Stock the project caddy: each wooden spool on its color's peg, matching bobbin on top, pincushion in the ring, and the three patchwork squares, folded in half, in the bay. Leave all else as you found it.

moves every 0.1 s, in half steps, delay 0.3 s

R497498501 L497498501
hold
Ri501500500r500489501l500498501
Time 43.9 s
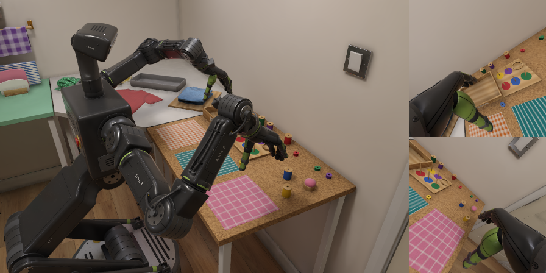C532 R536627434501600501585499553096t515488623i521606624m504606625r487607622l472604602e476630383 L509625544500600500415500447096t515512623i521394624m504394625r487393622l472396602e440593588

Ri502500500m501500500r500458494l502476507
Rm502500500r502436467l506446496
Rm502500500r503448447l507438468
Ri501500500r502475456l504461454
Rl502488462
hold
Rr500501495l501500494
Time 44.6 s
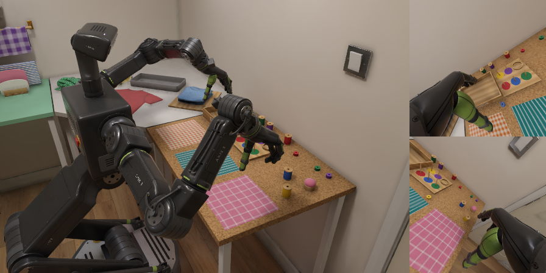C532 R536627434500600501585499553096t515488623i523606624m506606625r490540581l478542588e476630383 L509625543500600500415500447096t515512623i521394624m504394625r487393622l472396602e440593588

R499494502r500500498l500500498 L497494501
R499484502r500500498e500488500 L497486501e501486498
R497470501r500500498e498474499 L499472502e501472498
R497458501r500500498e498464499 L499460502e502462496
R497450501r500501499e502458501 L497450501e502458496
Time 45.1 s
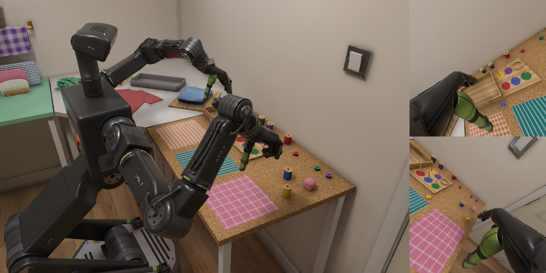C532 R536627434500600501585499553096t515488623i524605624m506606625r490539568l479539560e477629383 L509624543500600500415500448096t515512623i521394624m504394625r487393622l472396602e440592588

R497446501r500501499e502454501 L497446501e502454496
R497450501e500456500 L497450501e502454496
R497456501e500460500 L497456501e502456496
R497458501e500460500 L497458501e501458498
R497456501e498460499 L497458501e501458498
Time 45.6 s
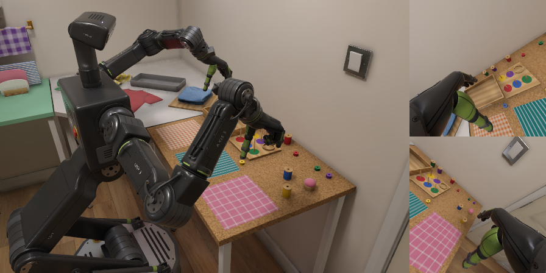C532 R536614434501600501585499553096t515488623i524605624m506606625r490540566l478539560e477617383 L509612544500600500415500448096t515512623i521394624m504394625r487393622l472396602e440581587

R497456501e498460499 L497458501e501460498
R497458501e500462500 L497458501e501460498
R497460501e498462499 L497460501e503460499
R497456501e498460499 L497456501e503458499
R497452501e500456500 L497454501e501456498
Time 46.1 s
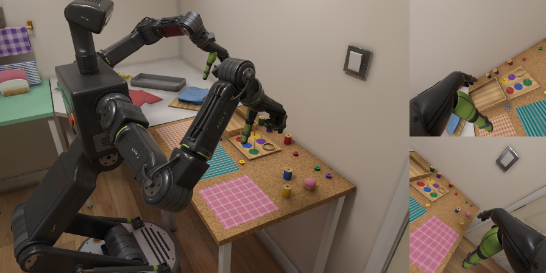C532 R536603434500600501585499553096t515488623i524605624m506606625r490540566l478539560e477606384 L509601544500600500415500448096t515512623i521394624m504394625r487393622l472396602e440569587

R497454501e498458499 L497456501e501458498
R497462501e496464498 L496462500e503462499
R496474500e495472498 L496472500e502468501
R496486500
hold
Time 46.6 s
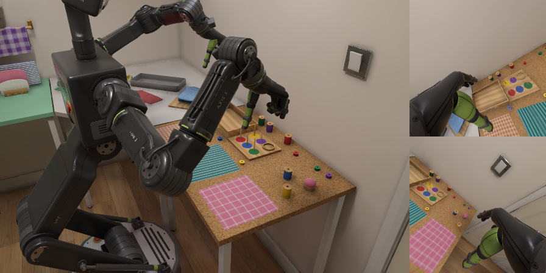C532 R536592434500600501585499553096t515488623i524605624m506606625r490540566l478539560e477594383 L510590544500600500415500448096t515512623i521394624m504394625r487393622l472396602e440558588

R497496501
hold
hold
hold
B500500507
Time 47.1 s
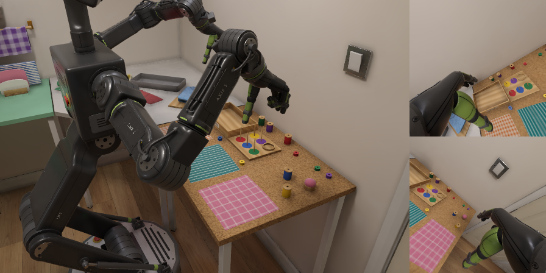C532 R536590434500600501585499553096t515488623i524605624m506606625r490540566l478539560e476593383 L510588543500600500415500447096t515512623i521394624m504394625r487393622l472396602e440556588

B500500521
B500500538
B500500553
B500500562
B500500565
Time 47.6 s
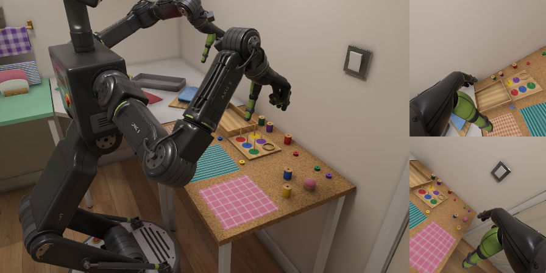C532 R539590442500600501581499558096t515488623i524605624m506606625r490540566l478539560e483593388 L506587550500600500418500442096t515512623i521394624m504394625r487393622l472396602e434556590

B500500563
L496496498 B500500557
B500500546
B500500530
B500500512
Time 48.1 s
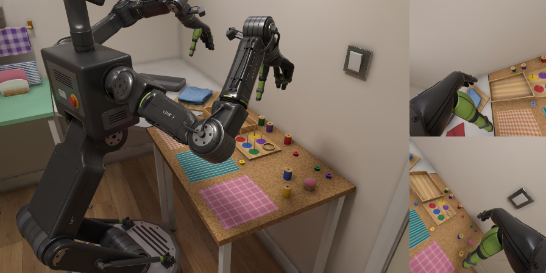C532 R547590476500600500566500576096t515488623i524605624m506606625r490540566l478539560e505593410 L490587573500600500434500425096t515512623i521394624m504394625r487393622l472396602e411556595

hold
hold
R499498497 B500500501
R505502489501502498500
R519510471502504496500
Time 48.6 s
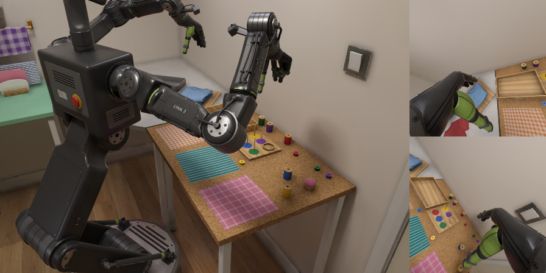C532 R548590484500600501561499579096t515488623i524605624m506606625r490540566l478539560e509593416 L486587578500600500438500422096t515512623i521394624m504394625r487393622l472396602e405556596

R534522447503506493500
R543538427504508491500e475566491
R546558416501508492500e472582499
R548578412501508494500e470590509
R541598418499508497500e466598518
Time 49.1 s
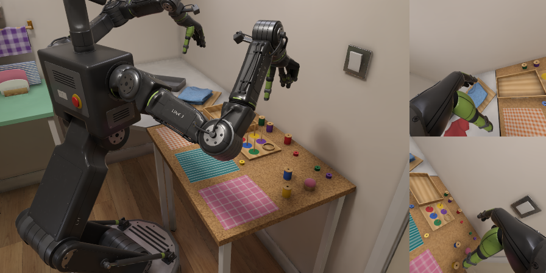C532 R556595474505600503565495576096t515488623i524605624m506606625r490540566l478539560e506602414 L486587578500600500438500422096t515512623i521394624m504394625r487393622l472396602e405556596

R530616428e465600530
R518628445497500503500e466598542
R507630466495496506500e469588550
R498622486495494506500e474576554
R493604501498492505500e476560553
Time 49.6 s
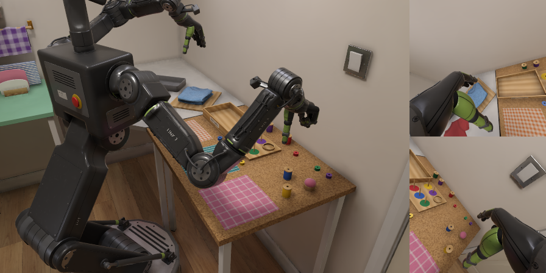C532 R566624453506600503568494573096t515488623i524605624m506606625r490540566l478539560e497628420 L486587578500600500438500422096t515512623i521394624m504394625r487393622l472396602e405556596

R491582509498492505500e482544545
R491554511498494504500e490528533
R492528508499496502500e495514517
Re500504504
hold
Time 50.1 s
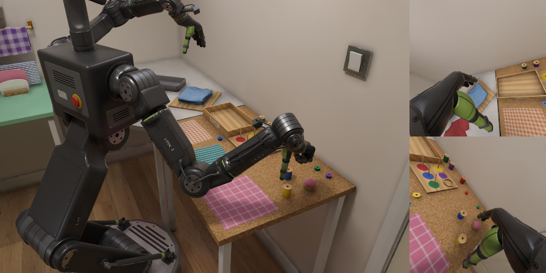C532 R566650453500600500564500577096t515488623i524605624m506606625r490540566l478539560e491643433 L486587578500600500438500422096t515512623i521394624m504394625r487393622l472396602e405556596

hold
hold
hold
hold
R495494498
hold
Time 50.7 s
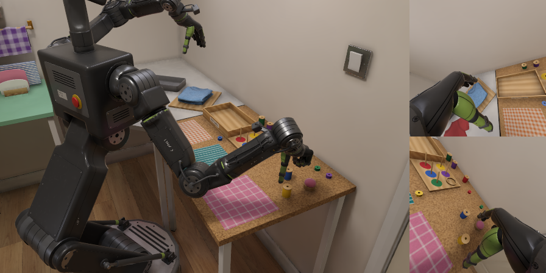C532 R565651453500600500563500578096t515488623i524605624m506606625r490540566l478539560e491644434 L486587578500600500438500422096t515512623i521394624m504394625r487393622l472396602e405556596

hold
hold
R497502501t500506501i500491501m500493500
R497506501t500512501i500485501m500488500e494496489
R496512498t500513501i500486501m500488500e488496482
R496514498500500500500t500513500i500489500m500488500e489498484
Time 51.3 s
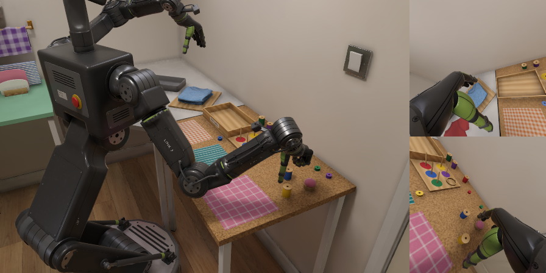C532 R565651453500600500563500578096t515489623i524603625m506605625r490540566l478539560e491644434 L486587578500600500438500422096t515512623i521394624m504394625r487393622l472396602e405556596

R496520498t500512500i500489500m500488500
R498522499t500513500i500490500m500488500
R498524499t500512500i500491500m500488500
R496524500t500504500m500495500
R496524500t500503500m500495500
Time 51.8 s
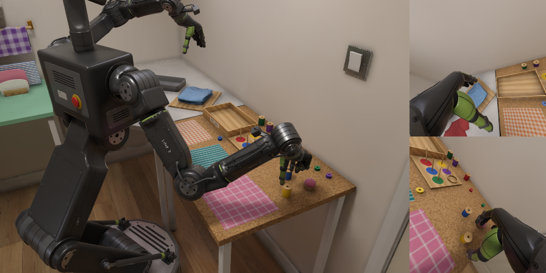C532 R565656453500600500563500578059t515509624i524582626m506585625r490540566l478539560e488644431 L486587578500600500438500422096t515512623i521394624m504394625r487393622l472396602e405556596

R496524498i500498500m500498500
R496522498t501512499i500493499m500493499r500500498l501500498
R498522499t500503500i500497500m500498500r500499500l501500500
R498520499t499500500i500501500m501500500r500500501
R496518498t499496500m500502500r500500501l500500501
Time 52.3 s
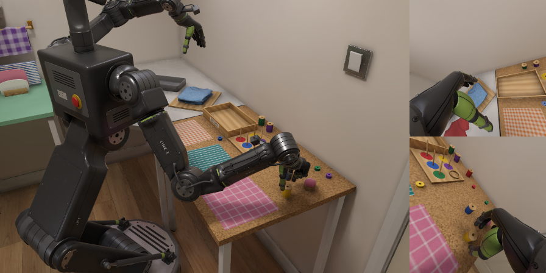C532 R565664453500600500563500578043t515517624i524575626m506576625r490540566l479539559e485647432 L486587578500600500438500422096t515512623i521394624m504394625r487393622l472396602e405556596

R497512501t500497500
R497508501m500501500
hold
hold
hold
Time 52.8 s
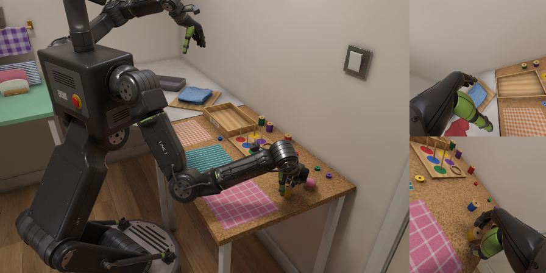C532 R565668453500600500563500578043t515518624i524576626m506576625r490540566l479539560e483648432 L486587578500600500438500422096t515512623i521394624m504394625r487393622l472396602e405556596

R498500499t500505500i500495500m500495500
R499502502
R499502502t500505500i500495500m500495500
Rt500504500i500494500m500495500
Rt500504500i500495500m500495500
Ri500494500m500495500
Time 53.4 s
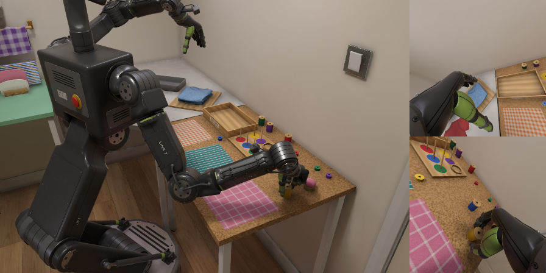C532 R565669453500600500563500578035t515522624i524571626m506572625r490540566l479539560e483648433 L486587578500600500438500422096t515512623i521394624m504394625r487393622l472396602e405556596

Rt500504500i500494500m500495500
Rt500504500i500494500m500495500
Rt500499500i500499500m500498500
Rt500505499i499498499m500499499
Rt501510497i499496498m500497498r500500497l500500498
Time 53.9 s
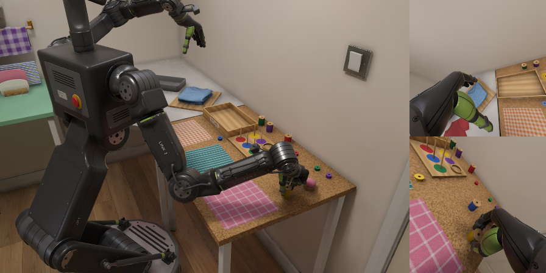C532 R565669453500600500563500578025t515525625i524564626m506565626r490540566l479539560e483648433 L486587578500600500438500422096t515512623i521394624m504394625r487393622l472396602e405556596

Rt501514497i499494498m500496498l501500497
Rt501512497r500500497
Rm499494498r500500497l501501497
R497494501r500500497
R498482499l500500498
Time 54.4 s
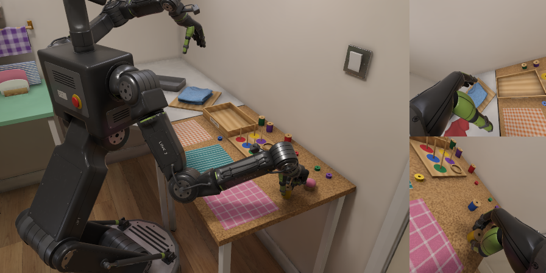C532 R565670453500600500563500578022t515527624i524563625m507565625r490540563l479539557e483648433 L486587578500600500438500422096t515512623i521394624m504394625r487393622l472396602e405556596

R498466499m500494498r500500497l500500498
R497450503
R497440507r500501497l500501498
R496440524
R491446544
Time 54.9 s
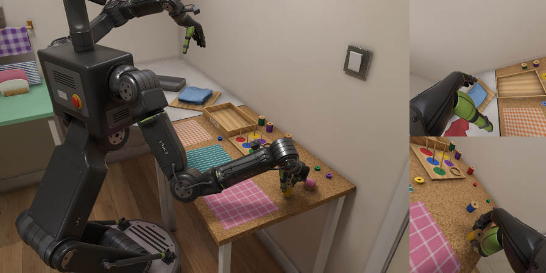C532 R565663453500600500563500578022t515527624i524563625m506565625r490540559l479540554e485646432 L486587578500600500438500422096t515512623i521394624m504394625r487393622l472396602e405556596

R488462567r500501499l500501498
R486474581
R485480588500500500500
R484482589r500501499
R483482589500500500500e519504537
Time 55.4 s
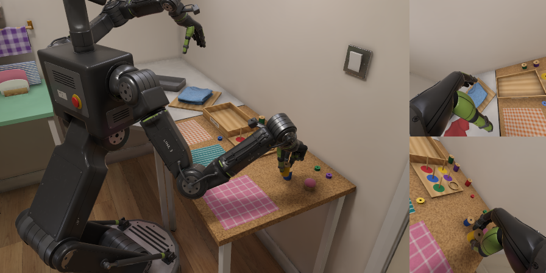C532 R563652467500600500563500578022t515527624i524563625m506565625r490541557l478541551e490645434 L486587578500600500438500422096t515512623i521394624m504394625r487393622l472396602e405556596

R483482589e522504540
R484482589e522500540
R485482588
R485484588
R483490589
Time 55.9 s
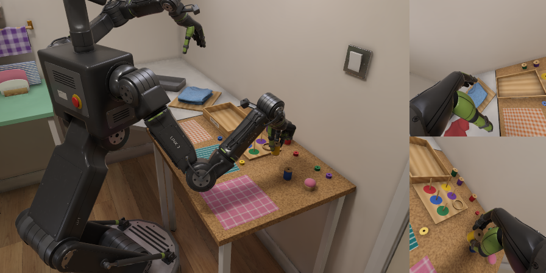C532 R559648492500600499563501578022t515527624i524563625m506565625r490542556l478541551e495646444 L486587578500600500438500422096t515512623i521394624m504394625r487393622l472396602e405556596

R483494589
R484498589
R484500589
R484500589
R484500591
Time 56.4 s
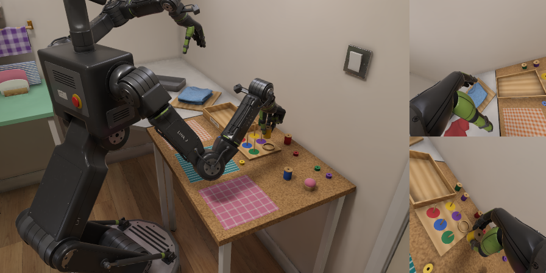C532 R555646516499600499563501578022t515527624i524563625m506565625r490542556l478541551e500645457 L486587578500600500438500422096t515512623i521394624m504394625r487393622l472396602e405556596

R483500587
R485502579
R486504566
R489504550
R490506533
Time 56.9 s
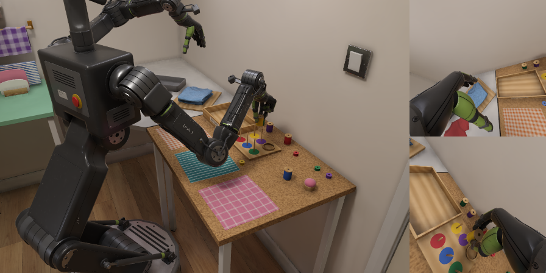C532 R552647540499600499563501578022t515527624i524563625m506565625r490542556l478541551e502644472 L486587578500600500438500422096t515512623i521394624m504394625r487393622l472396602e405556596

R493504516
hold
hold
hold
hold
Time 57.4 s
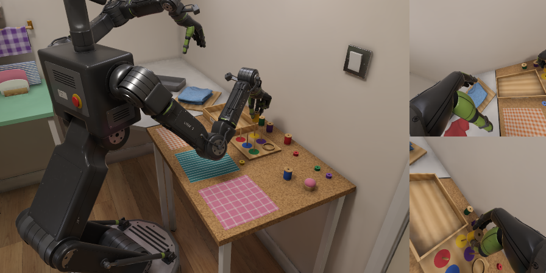C532 R550649548499600500563501578022t515527624i524563625m506565625r490542556l478541551e502644478 L486587578500600500438500422096t515512623i521394624m504394625r487393622l472396602e405556596

R498498499499500497500
R496502500498500495500e492506503
R496504500499500493500t500510498r499501499
hold
R496500498
R498504499
R498506499
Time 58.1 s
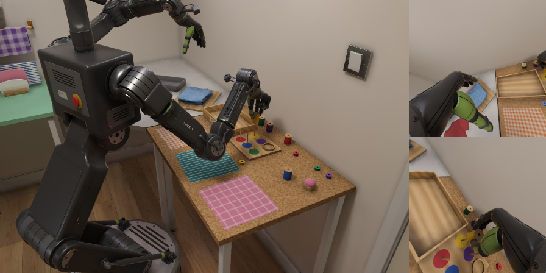C532 R550650548503600499563499578022t515527624i524563625m506565625r490543556l478541551e500645477 L486587578500600500438500422096t515512623i521394624m504394625r487393622l472396602e405556596

R497508501
R496508500
R496508498
R498508499
R498508499
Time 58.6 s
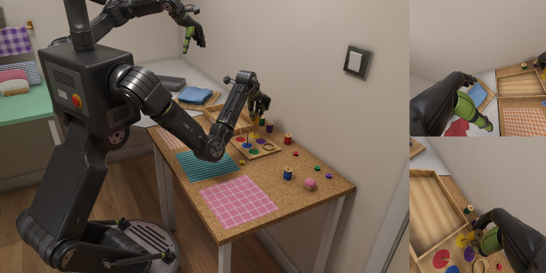C532 R550652548503600499563499578022t515527624i523563625m506565625r490543556l478541551e500646477 L486587578500600500438500422096t515512623i521394624m504394625r487393622l472396602e405556596

R497508501
R497508501
R496508498
R496508498
R498508499
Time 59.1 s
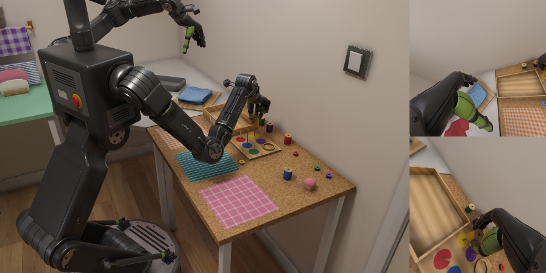C532 R550655548503600499563499578022t515527624i523563625m506565625r490543556l478541551e498646476 L486587578500600500438500422096t515512623i521394624m504394625r487393622l472396602e405556596

R498508499
R498508499
R498508499
R497508501
R496506500
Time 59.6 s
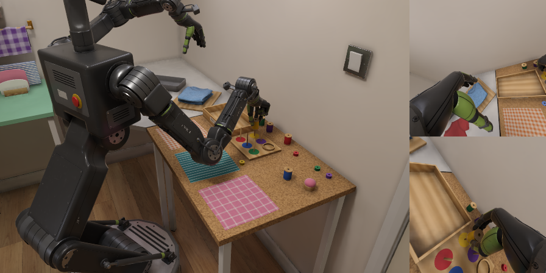C532 R550658548503600499563499578022t515527624i523563625m506565625r490543556l478541551e497647475 L486587578500600500438500422096t515512623i521394624m504394625r487393622l472396602e405556596

R496508498
R498508499
R498508499
R498508499
R498508499
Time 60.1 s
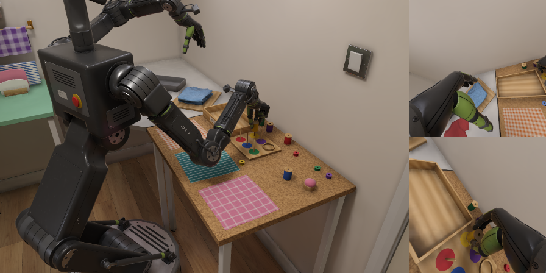C532 R550661548503600499563499578022t515527624i523563625m506565625r490543556l478541551e496648474 L486587578500600500438500422096t515512623i521394624m504394625r487393622l472396602e405556596

R497508501
R496508500
R496508498
R498506499
R498506499
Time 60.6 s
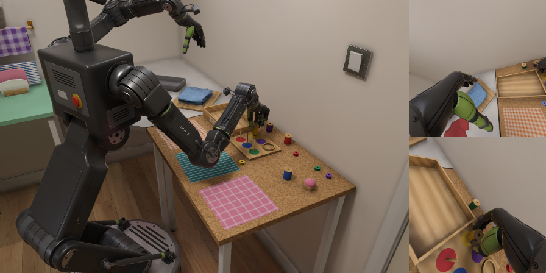C532 R550664548503600499563499578022t515527624i523563625m506565625r490543556l478541551e495649474 L486587578500600500438500422096t515512623i521394624m504394625r487393622l472396602e405556596

R498508499
R497508501
R497506501
hold
R498498499
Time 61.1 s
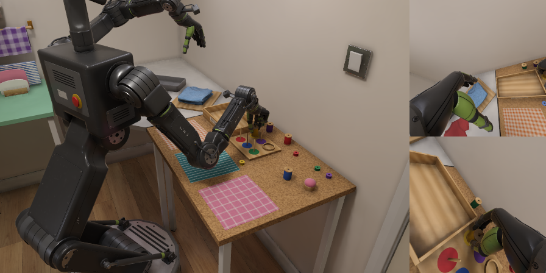C532 R550666548503600499563499578022t515527624i523563625m506565625r490543556l478541551e494650473 L486587578500600500438500422096t515512623i521394624m504394625r487393622l472396602e405556596

hold
hold
hold
hold
hold
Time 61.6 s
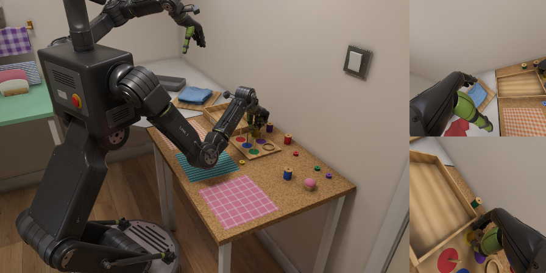C532 R550667548503600499563499578022t515526624i524563625m506565625r490543556l478541551e494650473 L486587578500600500438500422096t515512623i521394624m504394625r487393622l472396602e405556596

Ri500496499
R496498498t501505499i500498500m500497499
Rt500499500i500501500m500501500
Rt500497500i500502500m500502500
Rt500496500i500504500m500504500
Rt500490500i500513500m500511500r500498502l500499502
Rt500493500m500509500r500499504l500499503
Ri500508500r501497505l501498506
Rr500499506l501500504
Rl501500502
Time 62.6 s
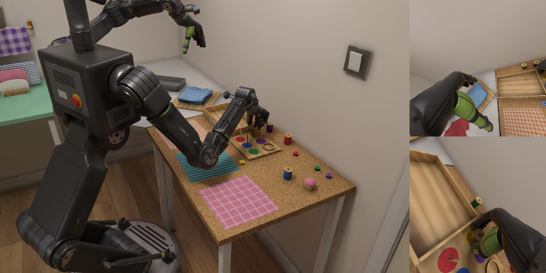C532 R550667548503600499563499578041t515518624i524574625m506575625r490541558l478541552e494650473 L486587578500600500438500422096t515512623i521394624m504394625r487393622l472396602e405556596

Rr500500504l500500502
hold
Rr500500502
Rl500500502
Rr500500501
hold
